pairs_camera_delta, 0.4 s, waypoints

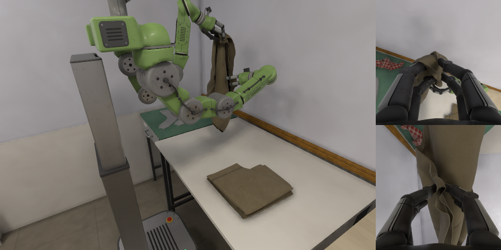R 267 -265 1158, -46 -10 88, -87 26 -42, 1, tips 18 -6 145, 18 11 146, -18 42 147, -18 -32 147. L 185 -484 1062, 78 27 57, 58 4 -81, 0, tips 19 4 147, 18 -12 147, -18 -5 147, -18 10 148. Base. Camera 684, -6 -89 -44

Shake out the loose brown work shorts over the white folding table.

R: position x=+9 y=+3 z=-13 grip=-1 thumb thumb_x=+0 thumb_y=+4 thumb_z=-2 index index_x=+0 index_y=-10 index_z=-4 middle middle_x=+0 middle_y=+0 middle_z=+0 ring ring_x=+0 ring_y=+0 ring_z=+0 | L: position x=+0 y=-1 z=+0 rotation rx=+0.2 ry=+0.0 rz=+0.0 grip=-1 thumb thumb_x=-1 thumb_y=-28 thumb_z=-18 index index_x=+0 index_y=+40 index_z=-26 middle middle_x=+0 middle_y=+38 middle_z=-27 ring ring_x=+0 ring_y=-40 ring_z=-28 | base forward=+0 left=+0 turn_left=+0.0
